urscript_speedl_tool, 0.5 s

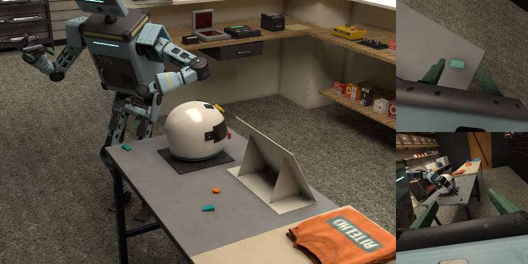R -842 757 2606, 69 7 -72, -72 2 -69, 110. L -352 1033 2263, -38 85 -36, -69 0 72, 72. Base. Camera 1139, 0 42 91, 100 0 0

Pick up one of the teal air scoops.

speedl(in_tool([0.000, 0.000, 0.000, 0.00, 0.00, 0.00]), a=5) # right
rq_move(0) # right
speedl(in_tool([-0.008, 0.002, 0.025, 0.00, 0.00, 0.02]), a=5) # left
rq_move(88) # left
set_base([0.000, 0.000, 0.000])
